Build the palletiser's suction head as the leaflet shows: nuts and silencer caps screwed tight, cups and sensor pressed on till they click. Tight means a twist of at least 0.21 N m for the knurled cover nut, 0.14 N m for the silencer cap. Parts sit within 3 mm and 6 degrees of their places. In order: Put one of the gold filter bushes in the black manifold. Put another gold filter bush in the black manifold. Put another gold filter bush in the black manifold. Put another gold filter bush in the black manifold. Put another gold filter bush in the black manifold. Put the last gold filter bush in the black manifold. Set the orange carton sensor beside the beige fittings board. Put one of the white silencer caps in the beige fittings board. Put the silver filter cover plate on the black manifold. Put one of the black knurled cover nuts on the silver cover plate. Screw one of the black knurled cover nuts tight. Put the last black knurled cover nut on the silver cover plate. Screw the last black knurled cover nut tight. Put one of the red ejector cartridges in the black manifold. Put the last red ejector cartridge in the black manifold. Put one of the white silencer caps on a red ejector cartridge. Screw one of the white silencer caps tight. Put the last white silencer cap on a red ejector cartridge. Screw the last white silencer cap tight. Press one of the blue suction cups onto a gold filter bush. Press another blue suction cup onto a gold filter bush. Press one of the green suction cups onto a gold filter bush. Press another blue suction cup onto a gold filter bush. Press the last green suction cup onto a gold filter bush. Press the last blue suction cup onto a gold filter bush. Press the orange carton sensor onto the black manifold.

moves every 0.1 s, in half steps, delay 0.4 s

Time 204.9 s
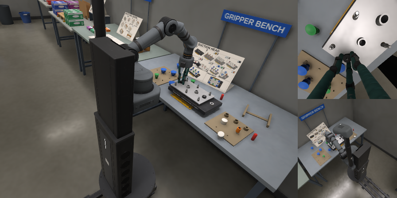C536 R575662540500600500549500413028e531560514

R500500500500384500500
R500500500500384500500e500498500
R500500500502384500500
R500500500502384500500
R502500500500384498500
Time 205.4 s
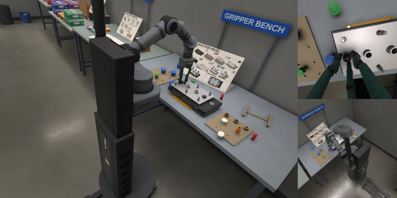C536 R575662540500600500597500475037e532558515

R500500500500386500500
R500500502500386500500e506498504
R502500500500384500500
R500500500500382500500
R500500500500384500500
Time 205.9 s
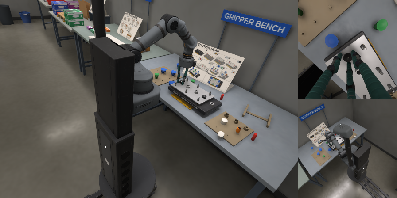C536 R575662540501600500565500576037e533556515

R500500500500386500500
R500500500500386500500e502498500
R500500500500384500500
R500500500500384500500
R502500500500384500500
